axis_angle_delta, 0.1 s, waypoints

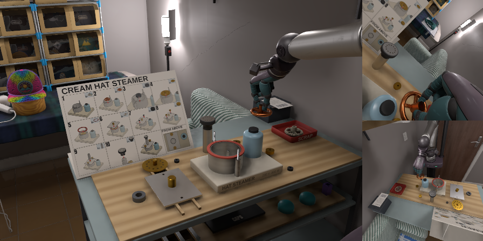R 559 -36 199, 0 -14 -99, 100 -8 2, 4, tips 15 33 124, 16 60 125, 7 45 62, -10 42 56, -22 42 51. Base. Camera -161 690 586, 79 -47 -40, -52 -85 -2

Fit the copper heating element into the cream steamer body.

position: -1.0 8.8 -0.9; rotation: -0.96 0.26 -0.11 0.1; gripper: 0.0; thumb: 0.1 1.1 -0.3; index: 0.1 -1.0 -0.3; middle: 0.0 -0.1 0.1; ring: 0.0 -0.1 0.1; little: 0.0 0.0 0.0
base: 0.1 0.0 0.0
